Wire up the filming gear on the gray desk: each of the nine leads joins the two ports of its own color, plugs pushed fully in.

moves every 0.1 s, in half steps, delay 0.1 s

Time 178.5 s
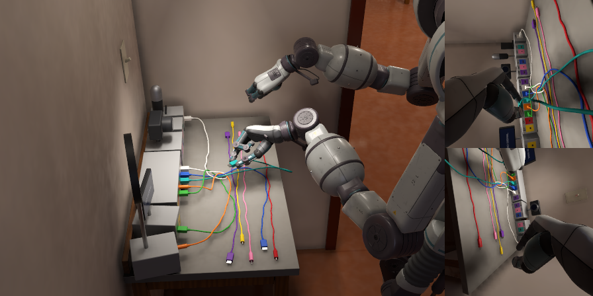C535 R525735673466580551415498447008t521538653i524578655m508554593e670725658 L500748590428551453561513422002t517457653i524426655m509444578e596738490

R524490556497516495500 L456504593501528498500e446482538
R512494529501510498500 L456506593503526499500e448478538
L454510592503526499500e448476538
L456512593503528499500e448474540
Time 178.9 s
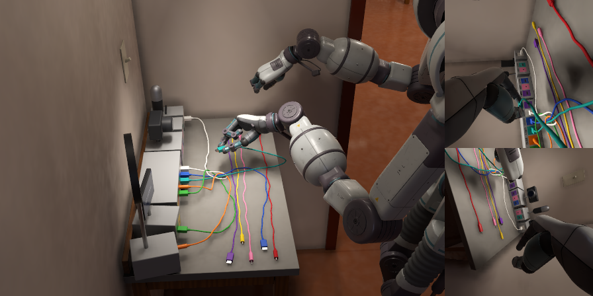C535 R528734681472581552411499454008t521538653i524578655m508554593e671724659 L492748608422551465548513413002t517457653i524426655m509444578e588735498

L456514593503528499500e448472540
L454512594502528501500t505485496i502514496e447468542
L454512592502528501500e446464544
L454514592503528499500e447460548
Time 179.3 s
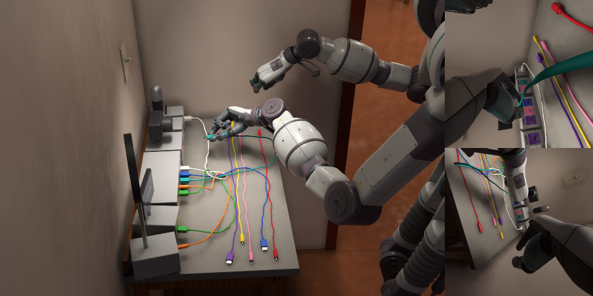C535 R528734681472581552411500454008t521538653i524578655m508554593e671724659 L482751629416551480530513406002t518457653i524425655m509444578e577729508

L454512592503528499500e431446545
L456514593501528498500e409426543
L455514589501526498500e402412545
L461512570501522496500e422420541
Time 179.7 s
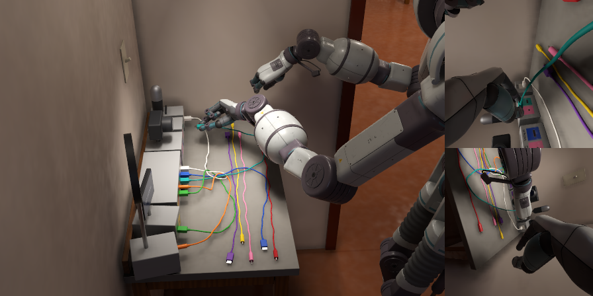C535 R528734681472580553411500454008t521538653i524578655m508554593e671724659 L472753650414550496512513402002t518457653i525425655m509444578e563717519

L472510548501516496500e448438532
L486506525e472466516
Le488488505
Lt504487496i501512496
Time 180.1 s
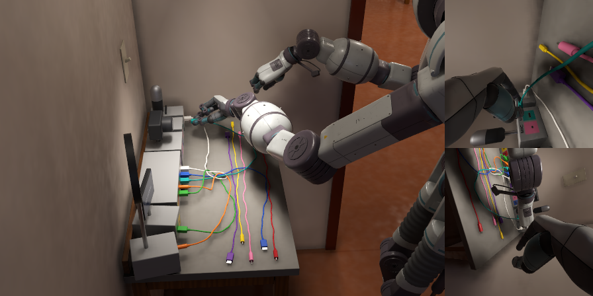C535 R528734681472581552411500454008t521538653i524578655m508554593e671724658 L467755659414552504504513401002t518457653i525425655m509444578e551704527

Lt503491498i500508498
Lt503492498i500506498
Li501507498m500500501
R502502501 L500502500
